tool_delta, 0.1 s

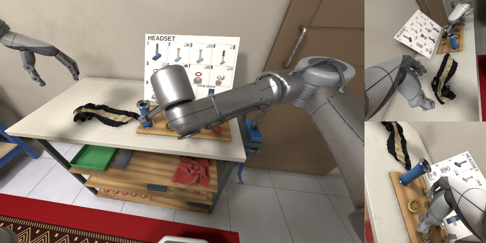R -37 331 384, 23 95 19, -45 -7 89, 33, tips 14 16 125, 16 85 126, 7 47 80, -11 44 71. L -434 214 457, 0 100 0, -82 0 -57, 81, tips 11 -2 134, 25 -100 136, 7 -100 135, -11 -100 131. Base. Head 5 42. Camera 391, 0 67 74, 100 0 0

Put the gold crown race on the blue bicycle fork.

R508501505497493490501t500501500i500500500m500500500r500500500 L500500500500500500499t500501500i500500500m500500500r500500500 B500500500
